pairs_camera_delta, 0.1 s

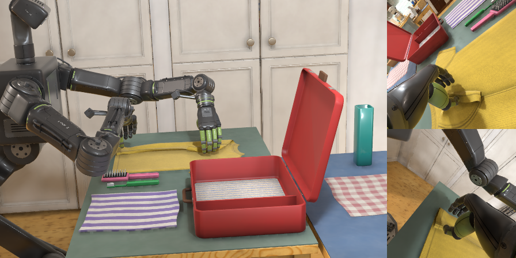R -251 39 2139, 3 84 54, -5 -54 84, 37, tips 15 21 124, 21 72 126, 4 73 125, -13 73 122, -28 75 109. L 40 62 2104, 5 95 32, -9 -31 95, 37, tips 15 -21 124, 21 -73 126, 4 -73 125, -13 -73 122, -28 -75 109. Base. Camera 672, -5 -96 -28

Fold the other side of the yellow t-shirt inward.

R: position x=+2 y=-5 z=-7 rotation rx=-2.5 ry=+0.1 rz=+0.2 thumb thumb_x=+0 thumb_y=+0 thumb_z=+0 index index_x=+0 index_y=+0 index_z=+0 middle middle_x=+0 middle_y=+1 middle_z=+0 ring ring_x=+0 ring_y=+0 ring_z=+0 little little_x=+0 little_y=+0 little_z=+0 | L: position x=-3 y=+4 z=-11 rotation rx=-0.6 ry=-1.9 rz=-0.6 grip=+1 thumb thumb_x=+0 thumb_y=+0 thumb_z=+0 index index_x=+0 index_y=-1 index_z=-1 middle middle_x=+0 middle_y=-1 middle_z=+0 little little_x=+0 little_y=+0 little_z=+0 | base forward=+0 left=+0 turn_left=+0.0
